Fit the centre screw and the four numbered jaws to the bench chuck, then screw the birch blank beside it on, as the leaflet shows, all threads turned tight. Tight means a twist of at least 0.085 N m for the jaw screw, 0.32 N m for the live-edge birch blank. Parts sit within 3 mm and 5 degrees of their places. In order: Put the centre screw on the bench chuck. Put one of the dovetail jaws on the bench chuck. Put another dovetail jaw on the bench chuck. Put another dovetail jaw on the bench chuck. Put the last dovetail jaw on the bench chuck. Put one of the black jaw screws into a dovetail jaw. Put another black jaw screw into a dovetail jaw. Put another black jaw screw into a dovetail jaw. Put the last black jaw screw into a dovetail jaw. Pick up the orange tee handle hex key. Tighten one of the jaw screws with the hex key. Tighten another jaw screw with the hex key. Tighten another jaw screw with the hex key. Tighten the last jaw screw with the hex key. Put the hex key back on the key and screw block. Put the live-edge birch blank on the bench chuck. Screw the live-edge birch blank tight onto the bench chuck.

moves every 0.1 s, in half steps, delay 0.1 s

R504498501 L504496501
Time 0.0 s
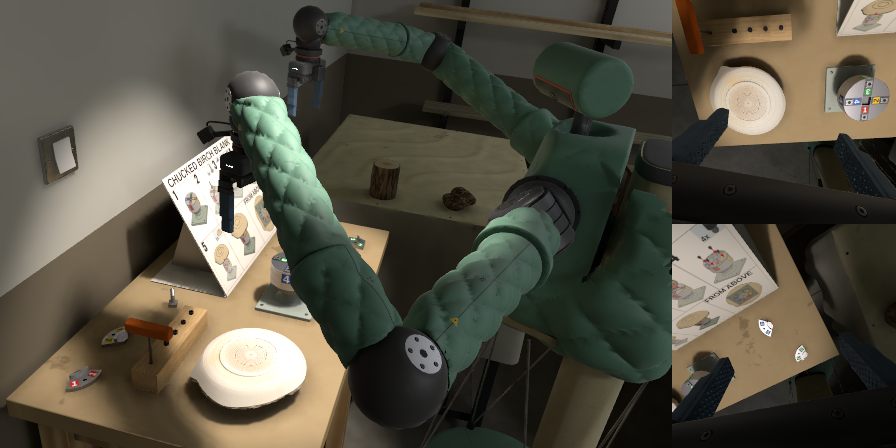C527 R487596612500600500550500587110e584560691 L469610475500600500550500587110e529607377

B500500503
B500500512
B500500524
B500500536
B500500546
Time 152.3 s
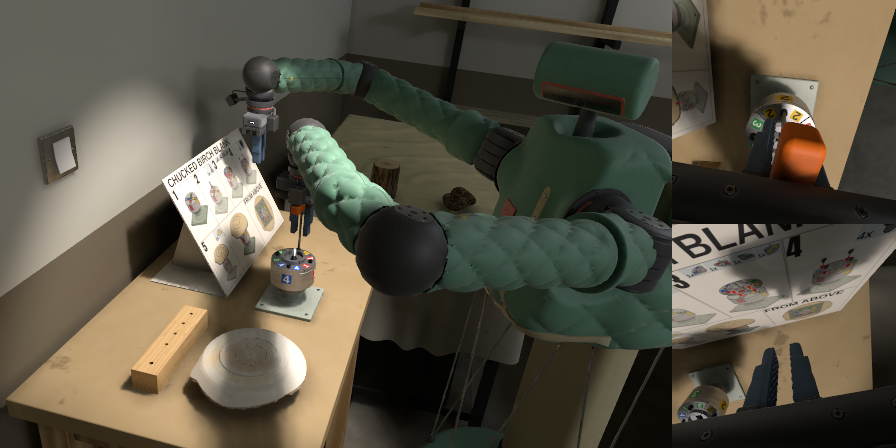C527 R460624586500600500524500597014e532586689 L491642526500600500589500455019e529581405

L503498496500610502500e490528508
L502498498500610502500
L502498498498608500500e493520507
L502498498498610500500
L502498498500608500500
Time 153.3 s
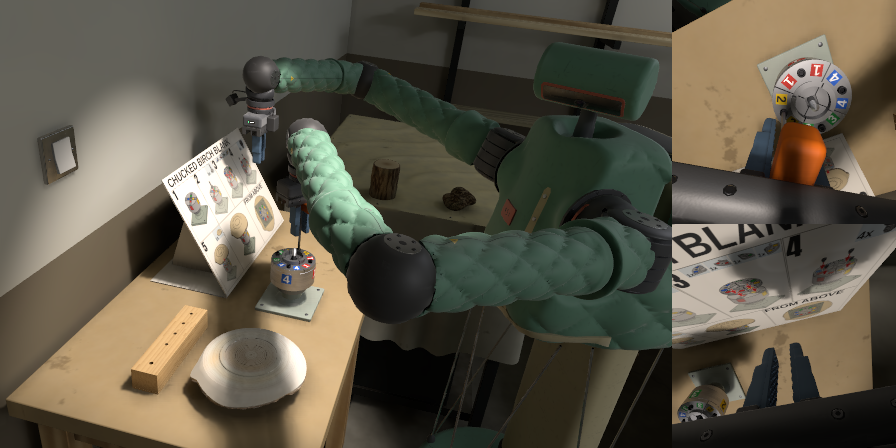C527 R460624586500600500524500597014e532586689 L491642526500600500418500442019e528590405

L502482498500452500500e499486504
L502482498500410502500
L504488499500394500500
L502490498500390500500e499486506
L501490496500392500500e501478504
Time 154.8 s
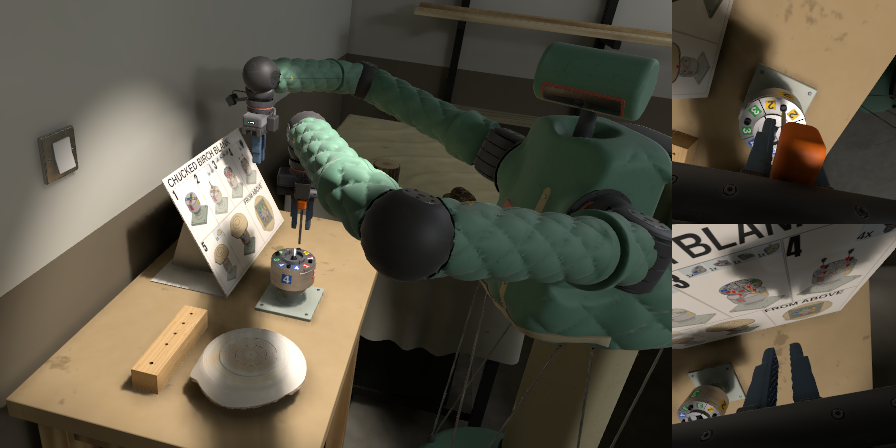C527 R460624586500600500524500597014e532586689 L492638526500600500600500507019e531573406

L502498498500392500500
L502496498500388502500e500480512
L502496500502390502500e502476513
L502494500502392500500
L502496498500390500500e502476514
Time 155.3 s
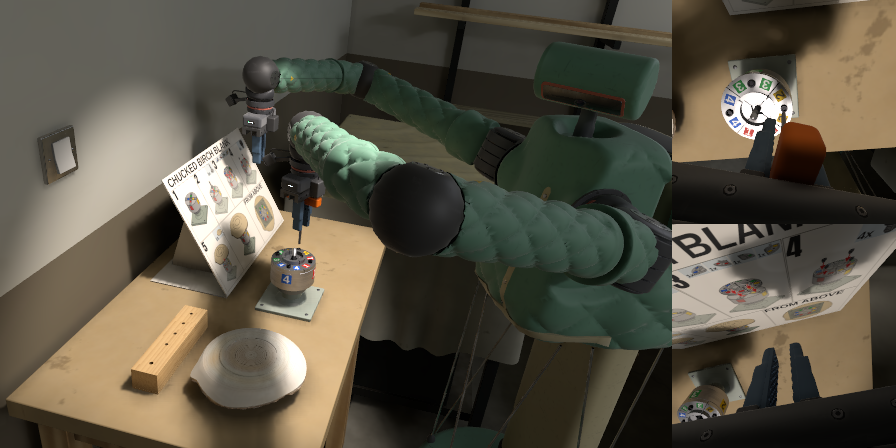C527 R460624586500600500524500597014e532586689 L492638526499600500543500590019e533565407

L502496498500390500500e503470517
L502496498502390500500
L502498498502392500500e503474517
L502496498500390500500
L502496498500390500500e502468523
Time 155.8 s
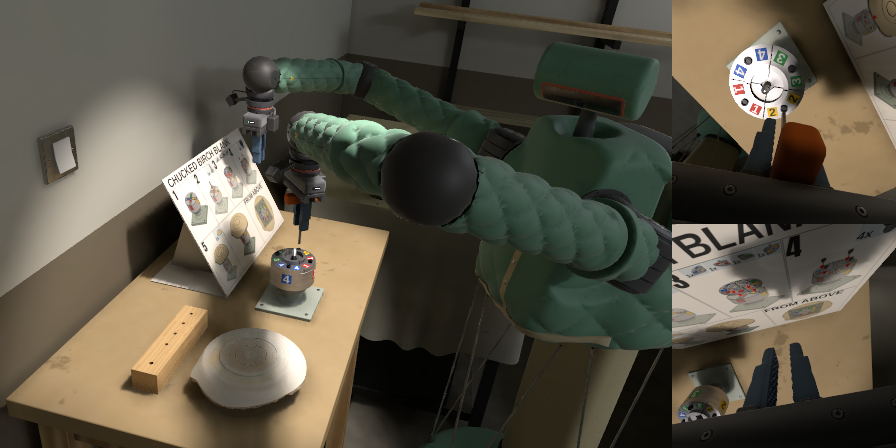C527 R460624586500600500525500597014e532586689 L492638526500600500443500582019e535555410

L502496500500420500500
L502496498500464500500
hold
hold
L502498498
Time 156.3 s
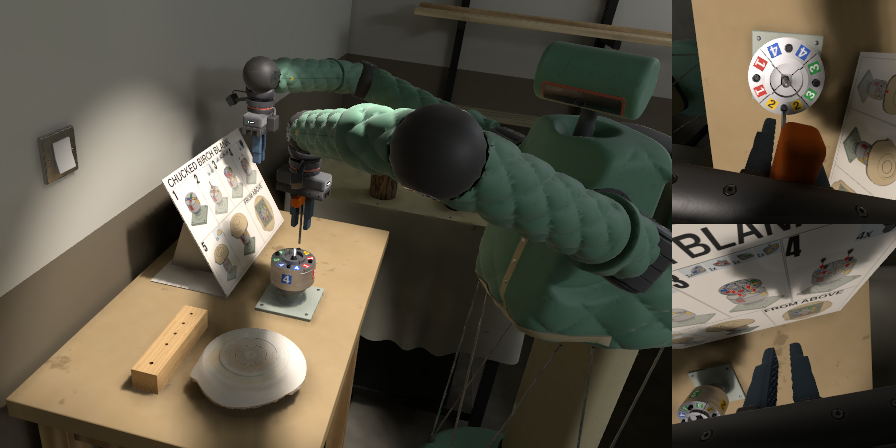C527 R460624586500600500524500597014e532586689 L491638526500600500407500538019e537549413

L504506499500498500500
L504514499500496500500
L502516498
L502512498500504502500
L502506498502520502500
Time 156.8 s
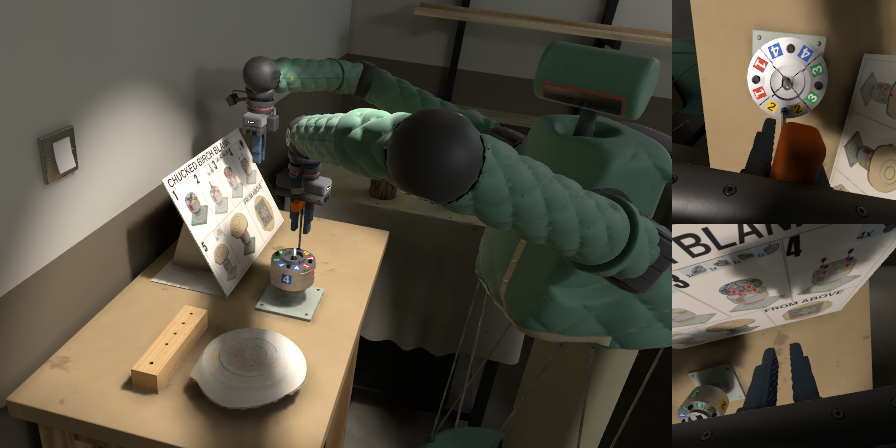C527 R460624586500600500524500597014e532586689 L492641526500600500407500536019e536550413

L502500498500540500500
L502496498500568500500e486532500
L504496499500594500500
L504496499500604500500e483546493
L504496499500608500500
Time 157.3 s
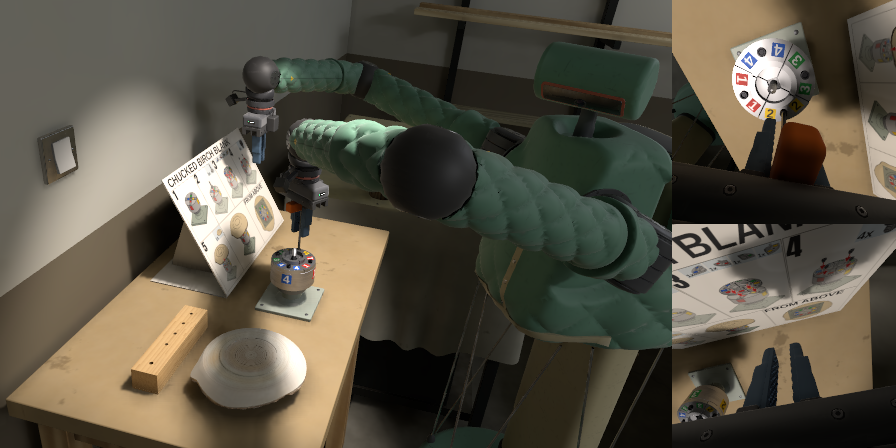C527 R460624586500600500524500597014e532586689 L492642526500600500437500577019e535556411

L504496499500608500500e485544495
L505496497500610500500
L505496497500608500500e486542500
L503496496500610498500
L503496496498608498500e488534500
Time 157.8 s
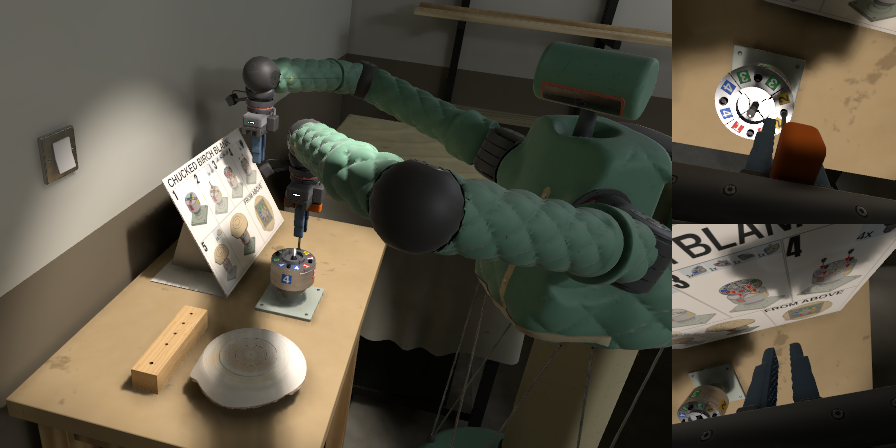C527 R460624586500600500524500597014e532586689 L492642526499600500534500594019e532566407

L505498497500608500500
L504498499500608502500e487536504
L503498496498608500500
L503498496498606500500e489530506
L503498496500610500500
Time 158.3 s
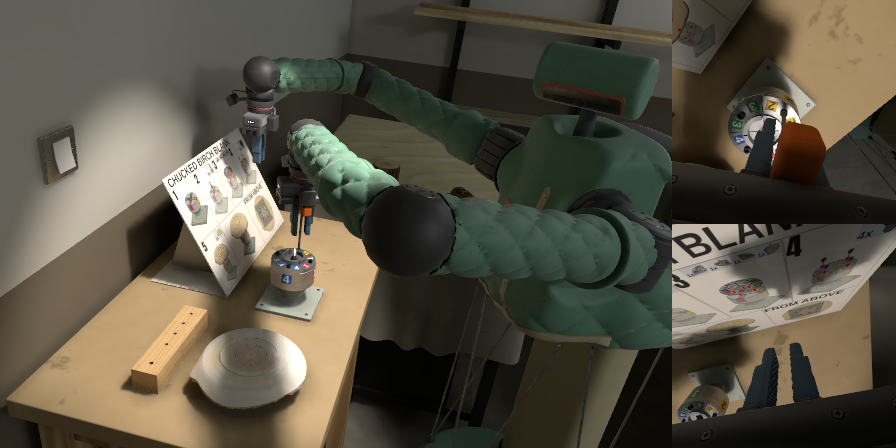C527 R460624586500600500524500597014e532586689 L492642526499600500598500519019e531574406

L503498496498598500500e489530506
L503498496498572500500
L502498498498548500500
L503498496500524500500
hold
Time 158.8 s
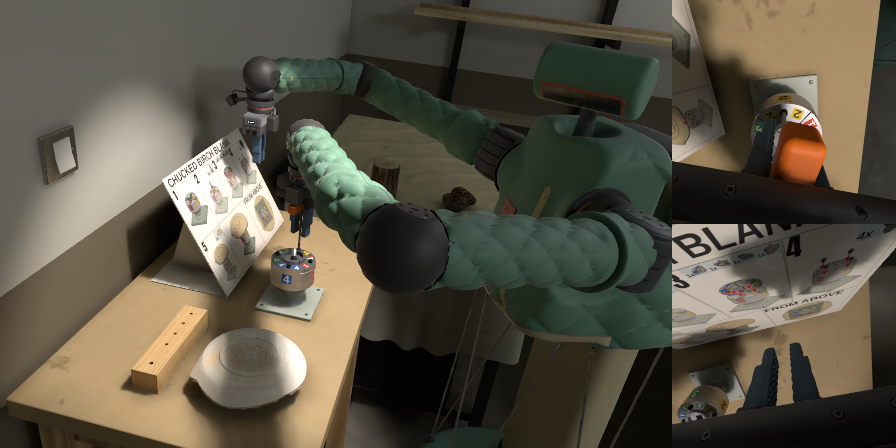C527 R460624586500600500524500597014e532586689 L491642526500600500583500444019e530579405

hold
L502490498498486500500e496490511
L502482498498466500500
L504474501498436500500
L504472501500410500500e500476512
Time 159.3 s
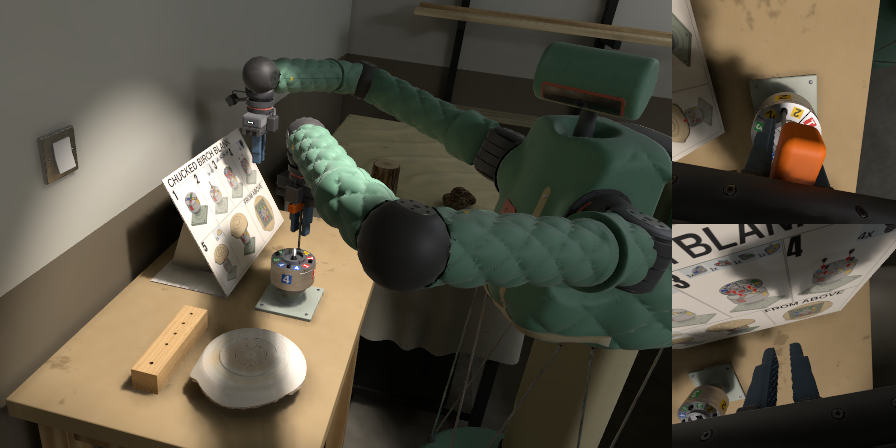C527 R460624586500600500524500597014e532586689 L491640526500600500588500452019e530577405

L498480498500398500500e503472509
L495492493500392500500e503476507
L490498490500388500500e503480505
L482496487500388500500e501486506
L479496482500388500500e503482505
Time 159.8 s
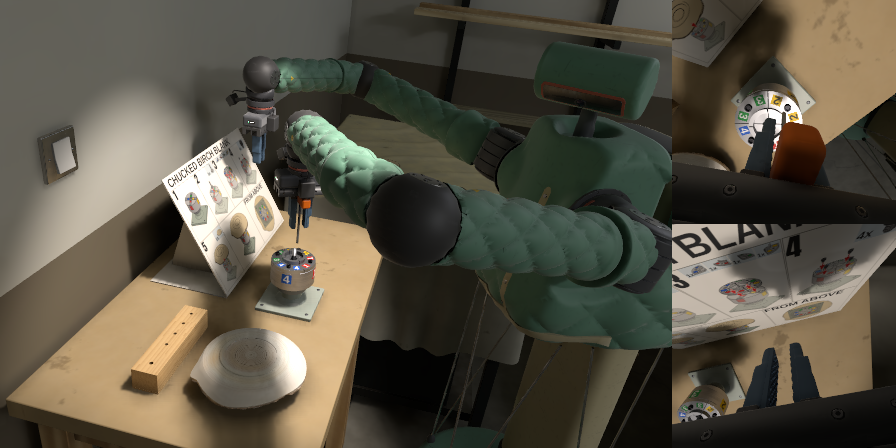C527 R460624586500600500524500597014e532586689 L490637525500600500590500544019e532568406

L477496482502390502500e503482507
L477496482500390502500e503482507
L476496484500390500500e500482512
L480498486500390500500e500482512
L484496489502390500500e502478514
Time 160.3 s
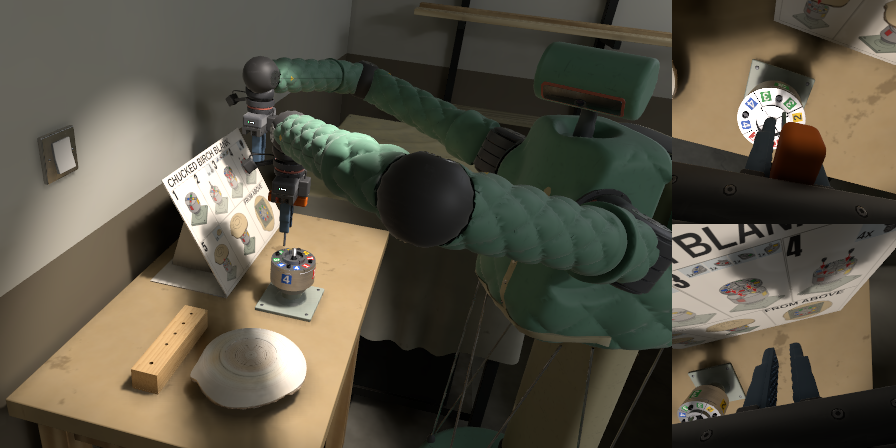C527 R460624586500600500524500597014e532586689 L483637521500600500505500600019e535561407

L493496493502390500500e501476516
L499496496500396500500e501476518
L501496496500436502500
L502496498500480502500
hold
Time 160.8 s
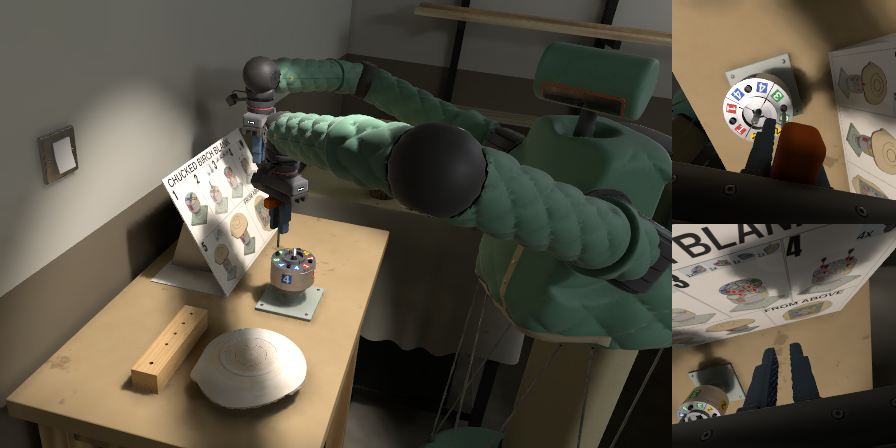C527 R460624586500600500524500597014e532586689 L480637519500600500424500565019e537553409

hold
L502506498500498500500
L504514499500496500500
L504516499
L504512499500504500500
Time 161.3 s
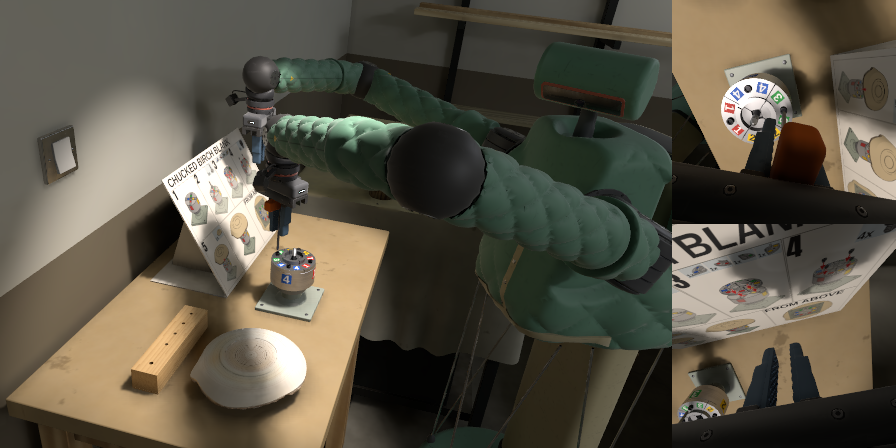C527 R460624586500600500524500597014e532586689 L480639519500600500422500563019e537553409

L502504498500520500500
L502498498500540500500
L504496499500570500500e486532498
L505498497500596500500
L505498497500606500500e485544495
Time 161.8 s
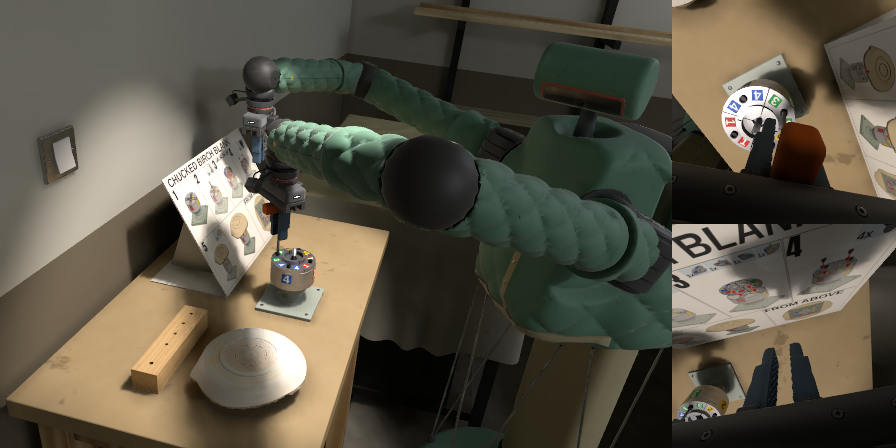C527 R460624586500600500524500597014e532586689 L480641519500600500447500585019e535558408

L503498496500608498500
L502498498500608498500e486540500
L502498498500608500500
L504498499500608500500e486538502
L503498496500608500500
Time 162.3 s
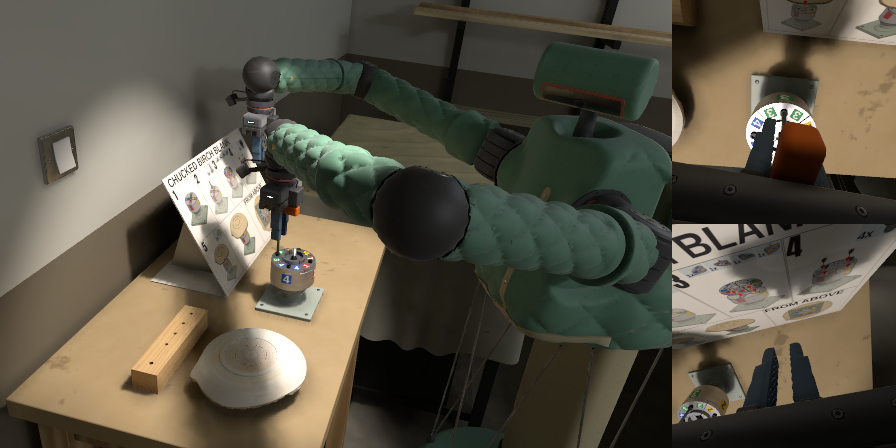C527 R460624586500600500524500597014e532586689 L480641519500600500545500589019e533567405

L503498496500608500500e487534504
L503498496500610500500
L502498498500610500500e489532502
L502498498500610500500
L502498498500610502500e489532506
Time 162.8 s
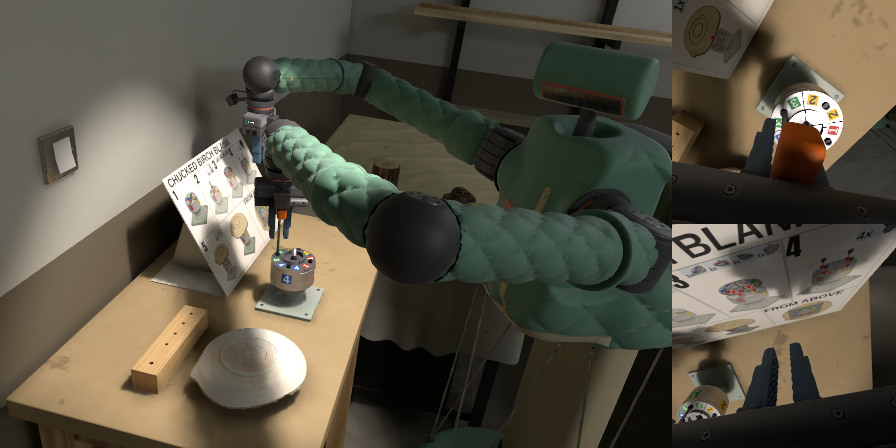C527 R460624586500600500524500597014e532586689 L480641519500600501600500506019e532574403

L503498496500608502500
L503498496500610500500e489532506
L502498498498610500500
L502498498498612502500e488526510
L502498498500612500500
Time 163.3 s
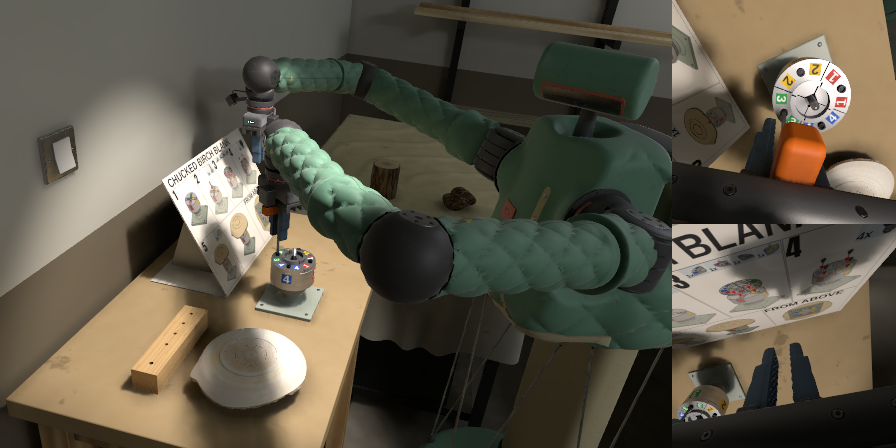C527 R460624586500600500525500597014e532586689 L480641519500600500555500417019e531581403

L502498498500610500500e493522505
L502498498500608500500
L502498498500610500500e490526508
L502498498500610500500
L502496498500602500500e493520507
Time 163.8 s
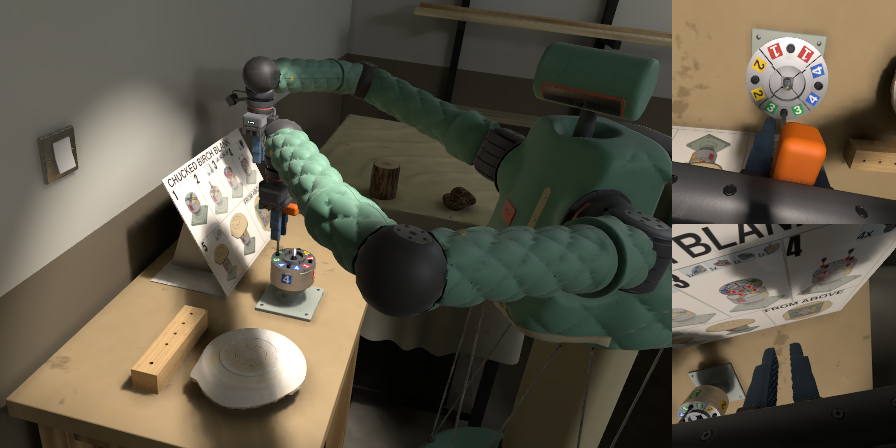C527 R460624586500600500524500597014e532586689 L480641519500600500455500411019e530586402

L502492498500556500500
L502486498500500502500
L502482498500446502500
L503482496500408500500e499484506
L503488496500392500500e499482508
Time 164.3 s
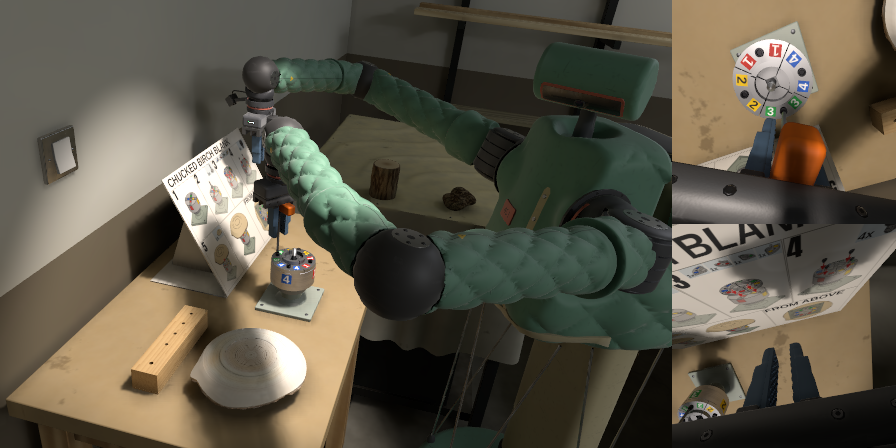C527 R460624586500600500524500597014e532586689 L480639519500600500432500427019e530586403

L502490498500390500500e499484508
L504490499500392500500e499484508
L502490498500390500500e499484508
L502494498500392500500e499486508
L504496499500392500500
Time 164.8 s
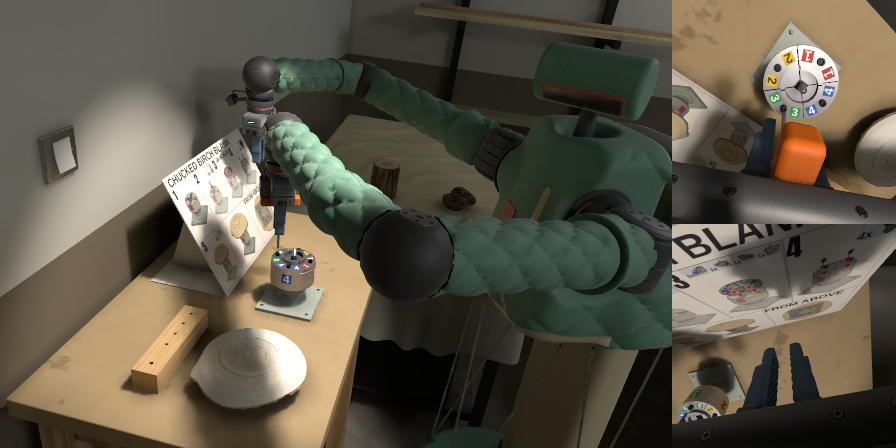C527 R460624586500600500524500597014e532586689 L480637519500600500529500404019e531579403

L504496499500388500500e499486508
L503496496500388500500
L502496498500390500500e498482510
L504498499500390500500
L504496499500390500500e500478512
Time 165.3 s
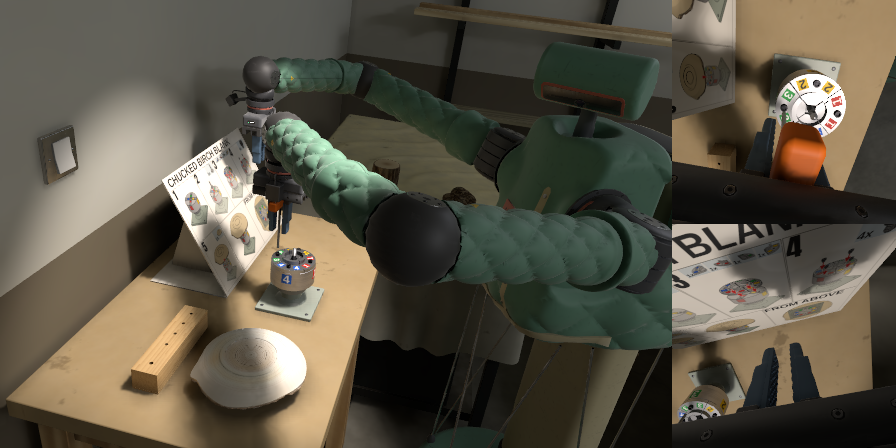C527 R460624586500600500524500597014e532586689 L480637519500600500598500478019e532573403

L504496499500388500500
L504496499500388500500
L502496498500388500500e500478512
L502496500500390500500
L504496501500392500500e499476516
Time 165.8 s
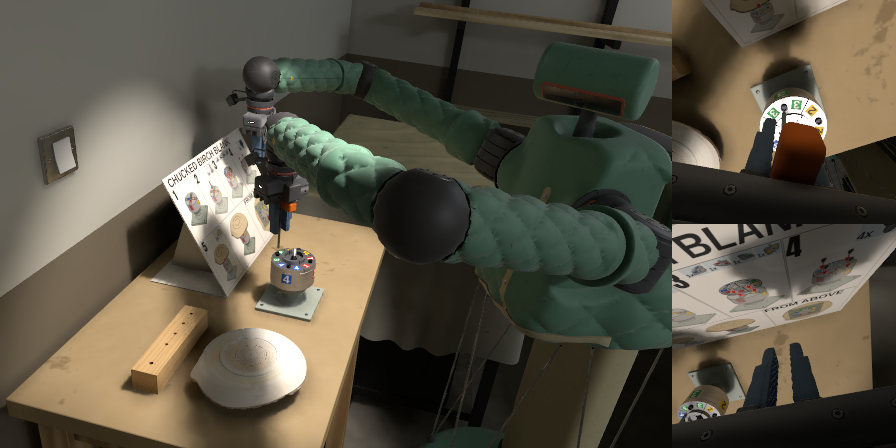C527 R460624586500600500524500597014e532586689 L480637519500600500567500574019e534565405

L504498501500390500500
L502496498500390502500e501474518
L502496498500392502500
L502496498502392500500e502470521
L502496498502390500500
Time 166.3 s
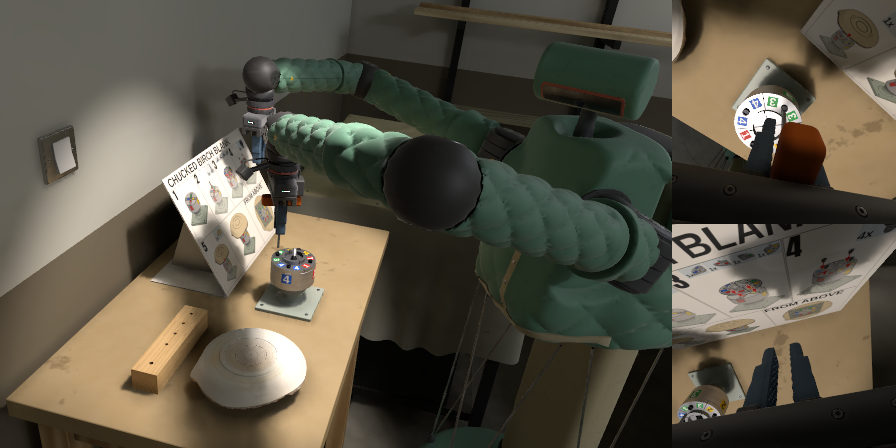C527 R460624586500600500524500597014e532586689 L480637519500600500469500595019e536556408

L502494498500388500500
L502496498500390500500e501470527
L502498500500422500500
L502496498500468500500
hold
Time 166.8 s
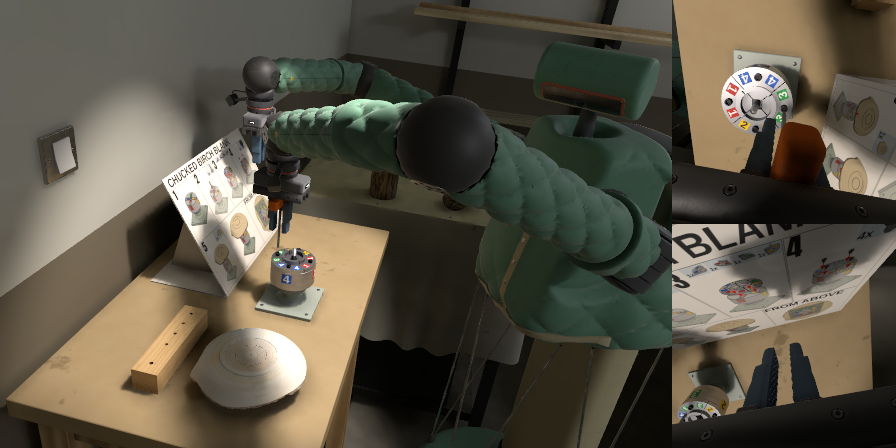C527 R460624586500600500524500597014e532586689 L480637519500600500405500530019e539545412

hold
L502506498500498500500
L502514500500496502500
L504516501
L504512499500504500500
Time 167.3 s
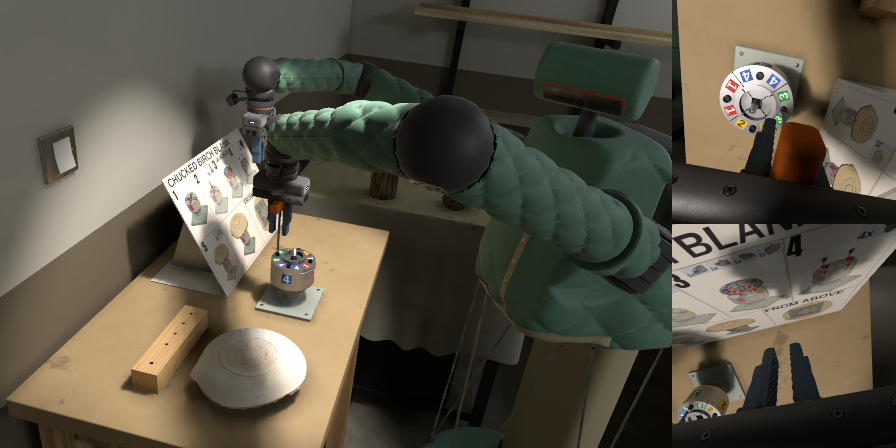C527 R460624586500600500524500597014e532586689 L480639519500600500403500525019e538546413

L503506496500520500500
L503500496502540500500
L502496498502570500500e485536495
L504496499500596500500
L504496499500606500500e481546495
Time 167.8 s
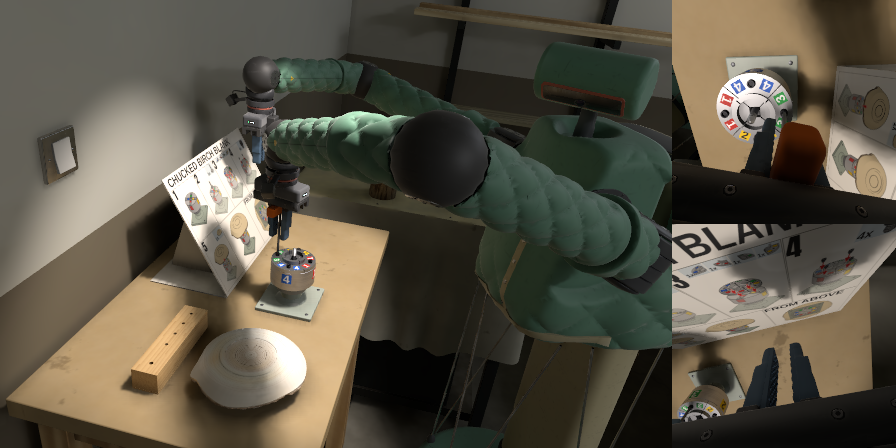C527 R460624586500600500524500597014e532586689 L480641519500600500416500555019e537551411

L504496499500608500500
L504496499500606500500e483546495
L505496497500606500500
L503496496500608500500e485544495
L503496496500608498500
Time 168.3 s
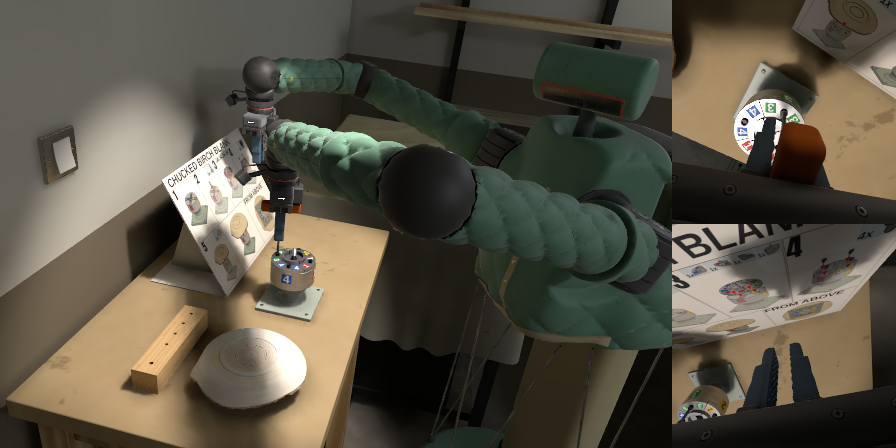C527 R460624586500600500524500597014e532586689 L480641519499600500503500600019e535561407

L502496498500608500500e486538502
L502498498500608500500
L502498498500610500500e488534500
L503496496500608500500
L503496496500606502500e487536504
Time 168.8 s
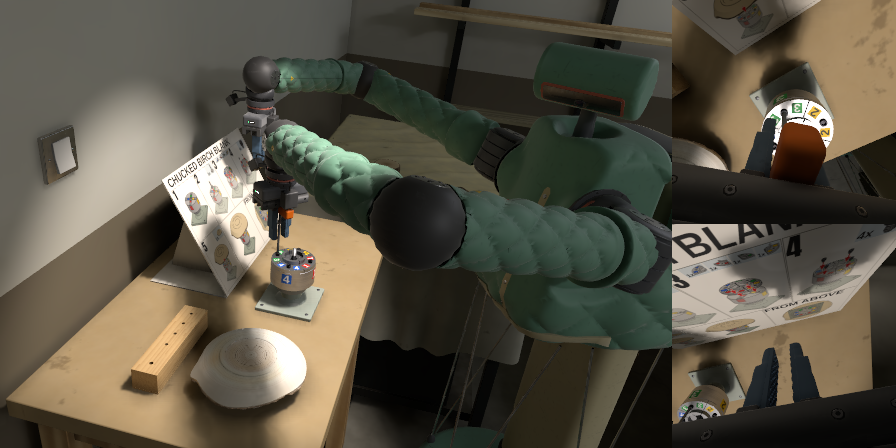C527 R460624586500600500524500597014e532586689 L480641519500600500588500547019e533569404

L503498496500608502500
L502498498500610500500e486532508
L502498498498608500500
L502498498500606502500e488528508
L502498498500606500500
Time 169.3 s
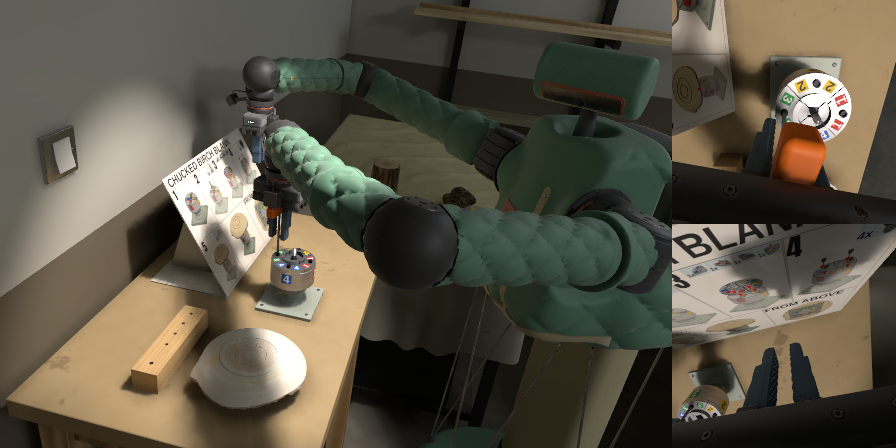C527 R460624586500600500524500597014e532586689 L480641519500600500586500448019e531576403

L502498498500610500500e491526505
L502498498500610500500
L502498498500610500500
L502498498500610500500e491528506
L502498498500610500500
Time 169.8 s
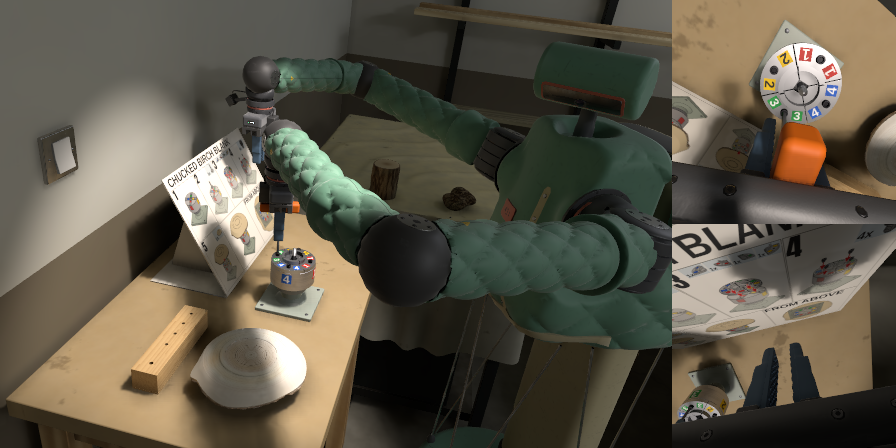C527 R460624586500600500524500597014e532586689 L480641519500600500500500400019e530582403

L502498498500608502500e493520505
L502496498500604502500
L502492498500560500500
L502486498500506500500
L502482498500452500500e496490510
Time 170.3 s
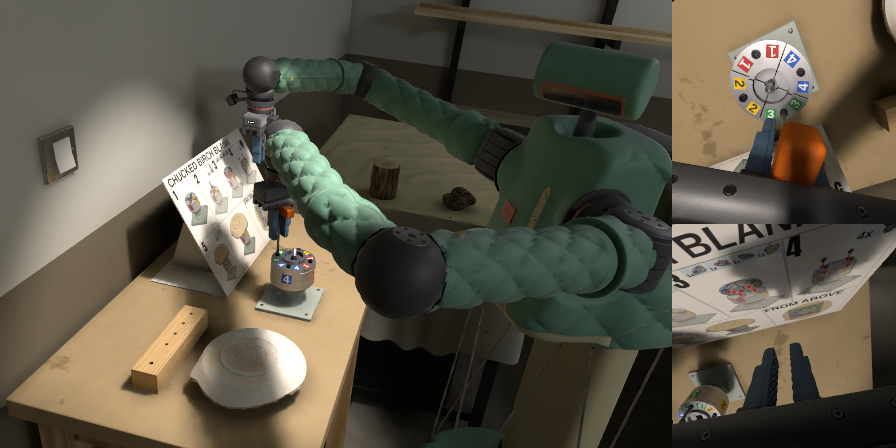C527 R460624586500600500524500597014e532586689 L480641519500600500422500437019e530586402

L502482498500412502500e499482508
L504486499500394500500e499484508
L503490496500390500500e499484508
L503492496500390500500e499484508
L502492498500390500500e499484508
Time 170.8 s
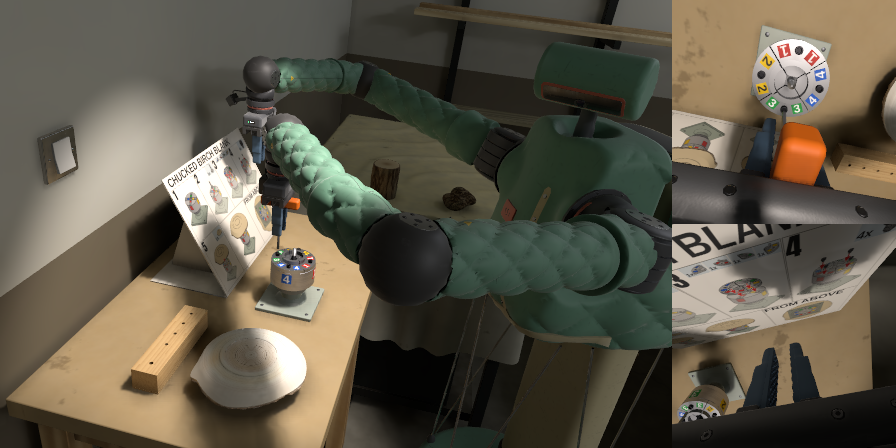C527 R460624586500600500524500597014e532586689 L480638519500600500488500401019e531580403

L502492498500390500500e498484510
L504496499500390500500e498484510
L504496499500388500500
L504496499500388500500e498484510
L505498497500388500500
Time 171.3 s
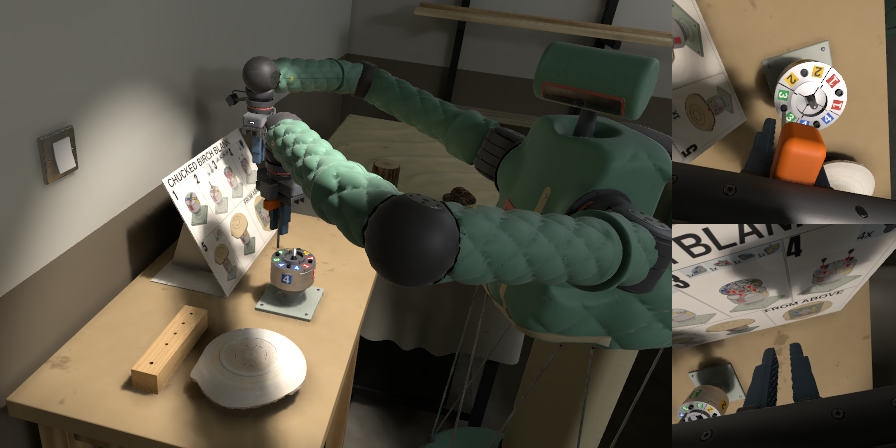C527 R460624586500600500524500597014e532586689 L480637519500600500580500440019e532574403

L502496498500388500500e500480510
L502496498500390500500
L504494499500388500500e500478512
L504496499502390500500
L504496501500390500500e499476516
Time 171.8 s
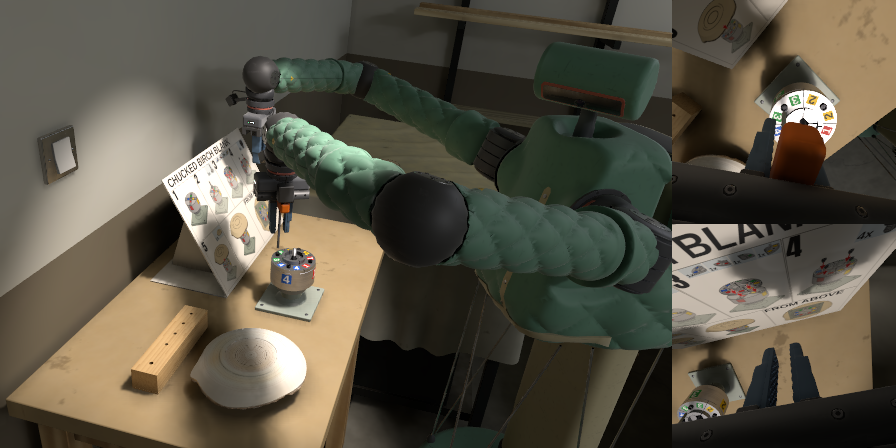C527 R460624586500600500524500597014e532586689 L480638519500600500592500540019e534566405

L502498498500388500500
L502496500500390500500e501474518
L502496498500390500500
L504496499500390500500e500472520
L502496500502388502500
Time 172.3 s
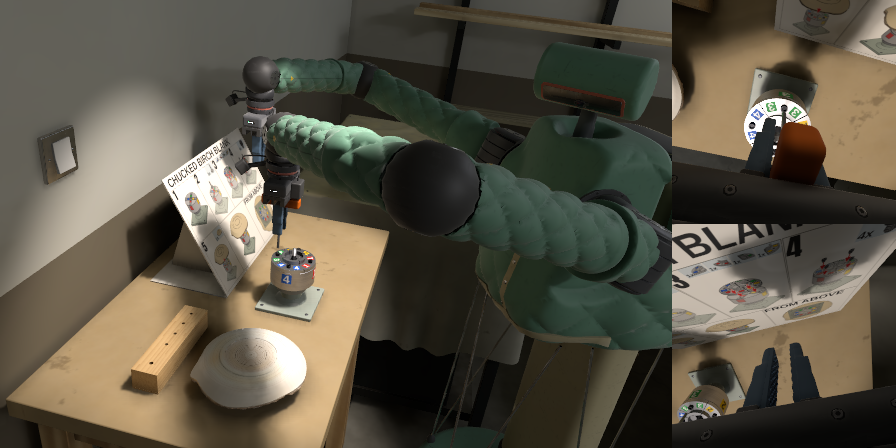C527 R460624586500600500524500597014e532586689 L480638519500600500510500599019e536557407

L502496498500390500500e502470523
L502496498500390500500
L502496500500388500500e501468527
L502496500502392500500
L502496498500420500500e500478522
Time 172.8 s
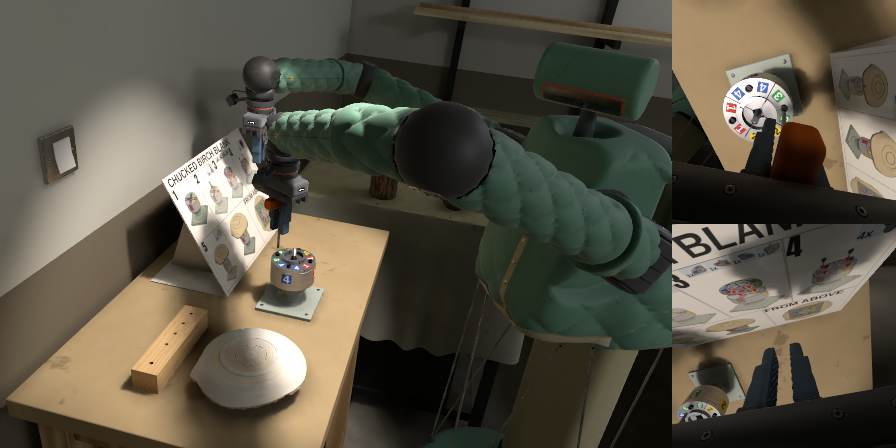C527 R460624586500600500524500597014e532586689 L480638519500600500418500557019e539546412

L503498496500464500500
hold
hold
L502498498500500500500
L502506498500498500500
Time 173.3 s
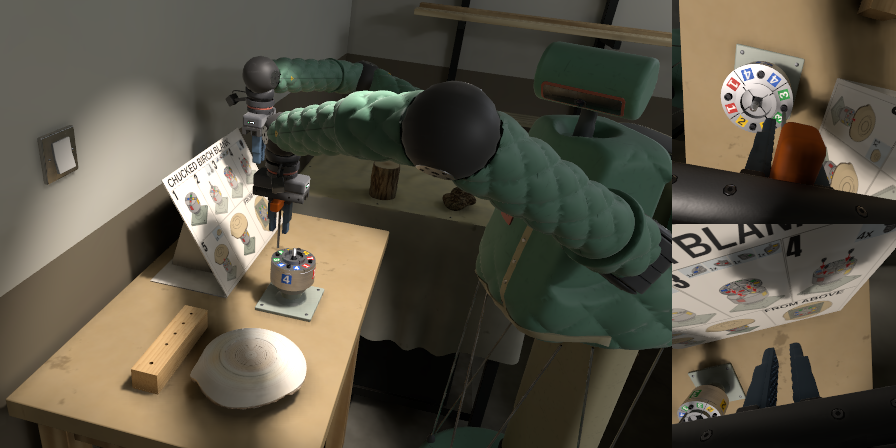C527 R460624586500600500524500597014e532586689 L480638519500600500403500525019e540542414

L504514499500496500500
L504516499
L502512498500504502500
L502504498500520502500
L504498499500540500500
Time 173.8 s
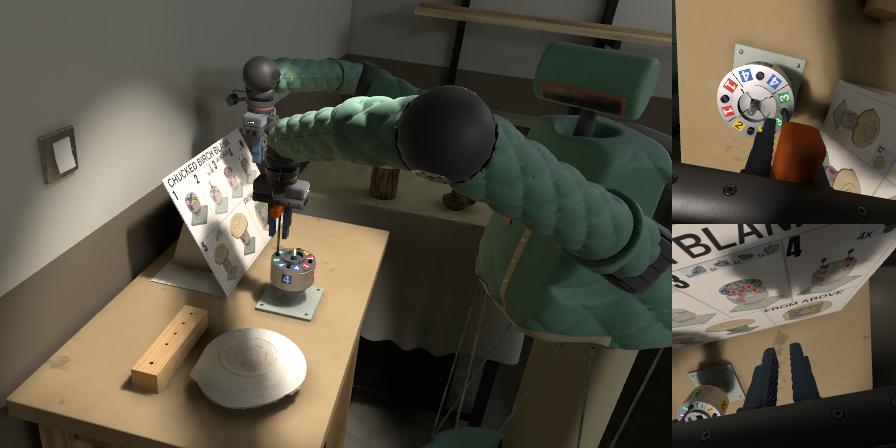C527 R460624586500600500524500597014e532586689 L480641519500600500403500524019e539544414

L504496499500572500500e483538493
L504498499500600500500
L504498499500610500500e480552488
L503498496502610498500
L503498496500608498500e481550491
